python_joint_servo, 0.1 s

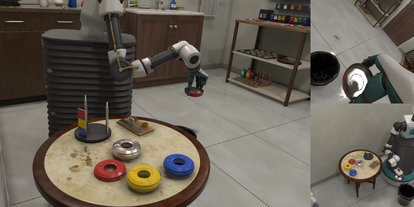R joints 19 22 114 45 -83 -32, 498 -238 593, 1 2 -100, 71 70 2, 92, tips 15 -8 124, 23 99 126, 6 99 126, -10 43 56, -22 42 51. Torso joints 138. Base. Camera 94 -1465 1030, 16 91 -38, 99 -14 6
arm.servo_j([0.329, 0.375, 1.986, 0.784, -1.449, -0.553])
arm.gripper.move(0.092)
arm.move_thumb(0.015, -0.008, 0.124)
arm.move_index(0.023, 0.099, 0.126)
arm.move_middle(0.006, 0.099, 0.126)
arm.move_ring(-0.010, 0.043, 0.056)
arm.move_little(-0.022, 0.042, 0.051)
torso.move(0.138)
base.move(0.000, 0.000, 0.000)

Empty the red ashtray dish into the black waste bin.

arm.servo_j([0.329, 0.376, 1.986, 0.786, -1.448, -0.553])
arm.gripper.move(0.077)
arm.move_thumb(0.014, 0.012, 0.127)
arm.move_index(0.023, 0.086, 0.127)
arm.move_middle(0.006, 0.088, 0.126)
arm.move_ring(-0.011, 0.042, 0.056)
arm.move_little(-0.021, 0.042, 0.051)
base.move(0.000, 0.000, -0.093)
